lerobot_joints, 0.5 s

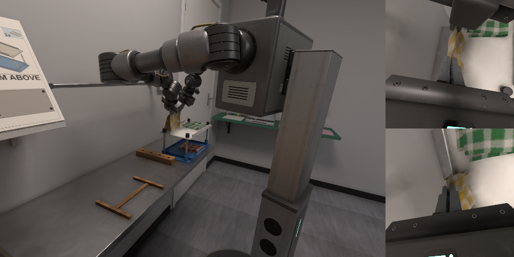R joints 104 6 -120 102 -62 -22 79, 589 -72 268, 50 -1 -86, -83 -28 -48, 4. L joints 78 26 -94 114 -40 -43 72, 558 11 270, 56 -50 -66, -83 -29 -48, 4. Torso joints 875. Base. Camera -271 707 487, 66 -70 -28, -71 -70 7
{"right_j1.pos": 104.2, "right_j2.pos": 5.6, "right_j3.pos": -120.1, "right_j4.pos": 101.9, "right_j5.pos": -62.1, "right_j6.pos": -21.9, "right_j7.pos": 78.8, "right_grip.pos": 3, "left_j1.pos": 77.8, "left_j2.pos": 26.4, "left_j3.pos": -93.8, "left_j4.pos": 113.7, "left_j5.pos": -40.3, "left_j6.pos": -42.7, "left_j7.pos": 72.4, "left_grip.pos": 3, "t1.pos": 875.1, "forward.pos": 0.0, "left.pos": 0.0, "turn_left.pos": 0.0}

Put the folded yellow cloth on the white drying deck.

{"right_j1.pos": 103.5, "right_j2.pos": 5.6, "right_j3.pos": -121.3, "right_j4.pos": 104.2, "right_j5.pos": -61.6, "right_j6.pos": -24.8, "right_j7.pos": 81.1, "right_grip.pos": 3, "left_j1.pos": 76.8, "left_j2.pos": 25.9, "left_j3.pos": -95.9, "left_j4.pos": 115.0, "left_j5.pos": -37.4, "left_j6.pos": -46.4, "left_j7.pos": 70.5, "left_grip.pos": 3, "t1.pos": 874.9, "forward.pos": 0.0, "left.pos": 0.0, "turn_left.pos": 0.0}
